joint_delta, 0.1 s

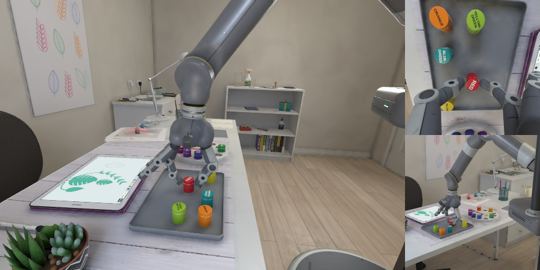R joints -37 53 -7 90 -1 40 -8, 587 319 45, 5 2 -100, 92 38 5, 32, tips 0 -29 175, 30 120 161, 0 26 178, -30 122 160. Torso joints 761. Base. Camera 323 730 323, 46 -84 -30, -87 -49 3

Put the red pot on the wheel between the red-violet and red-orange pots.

R500500500500500500500494t500503501i500504496m500496500r500503497 B500500500
